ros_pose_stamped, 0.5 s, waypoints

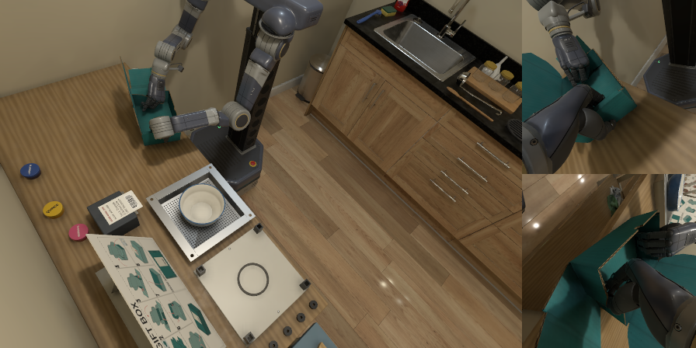R 450 -77 810, 47 -39 -79, 23 92 -31, 2, tips 16 32 124, 22 49 125, 5 50 123, -12 48 120, -28 90 109. L 484 121 806, -2 -3 -100, 42 91 -3, 4, tips 14 -37 123, 20 -56 124, 5 -55 123, -12 -60 121, -28 -56 109. Base. Camera 866 847 1814, -49 -30 -82, -74 64 21
right_pose: {position: {x: 0.4496, y: -0.0772, z: 0.8102}, orientation: {x: 0.068, y: 0.944, z: -0.186, w: 0.263}}
right_gripper: {position: 0.0022}
right_thumb: {thumb_x: 0.0161, thumb_y: 0.0323, thumb_z: 0.1242}
right_index: {index_x: 0.0221, index_y: 0.0487, index_z: 0.1251}
right_middle: {middle_x: 0.0047, middle_y: 0.0502, middle_z: 0.1226}
right_ring: {ring_x: -0.0118, ring_y: 0.0481, ring_z: 0.1205}
right_little: {little_x: -0.0281, little_y: 0.0902, little_z: 0.1089}
left_pose: {position: {x: 0.4838, y: 0.1205, z: 0.8057}, orientation: {x: -0.217, y: -0.976, z: 0.017, w: 0.004}}
left_gripper: {position: 0.0038}
left_thumb: {thumb_x: 0.0136, thumb_y: -0.0368, thumb_z: 0.1228}
left_index: {index_x: 0.0204, index_y: -0.0560, index_z: 0.1235}
left_middle: {middle_x: 0.0046, middle_y: -0.0551, middle_z: 0.1230}
left_ring: {ring_x: -0.0122, ring_y: -0.0599, ring_z: 0.1206}
left_little: {little_x: -0.0277, little_y: -0.0564, little_z: 0.1090}
base: {forward: 0.0000, left: 0.0000, turn_left: 0.000}

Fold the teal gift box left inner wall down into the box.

right_pose: {position: {x: 0.4491, y: -0.0774, z: 0.8093}, orientation: {x: 0.066, y: 0.946, z: -0.184, w: 0.261}}
right_gripper: {position: 0.0000}
right_thumb: {thumb_x: 0.0161, thumb_y: 0.0508, thumb_z: 0.1174}
right_index: {index_x: 0.0197, index_y: 0.0369, index_z: 0.1198}
right_middle: {middle_x: 0.0047, middle_y: 0.0501, middle_z: 0.1226}
right_ring: {ring_x: -0.0115, ring_y: 0.0474, ring_z: 0.1198}
right_little: {little_x: -0.0278, little_y: 0.0902, little_z: 0.1090}
left_pose: {position: {x: 0.4848, y: 0.1199, z: 0.8054}, orientation: {x: -0.214, y: -0.971, z: 0.101, w: 0.023}}
left_gripper: {position: 0.0005}
left_thumb: {thumb_x: 0.0160, thumb_y: -0.0631, thumb_z: 0.1104}
left_index: {index_x: 0.0199, index_y: -0.0414, index_z: 0.1173}
left_middle: {middle_x: 0.0047, middle_y: -0.0496, middle_z: 0.1205}
left_ring: {ring_x: -0.0122, ring_y: -0.0571, ring_z: 0.1206}
left_little: {little_x: -0.0276, little_y: -0.0565, little_z: 0.1089}
base: {forward: 0.0007, left: -0.0003, turn_left: 0.000}
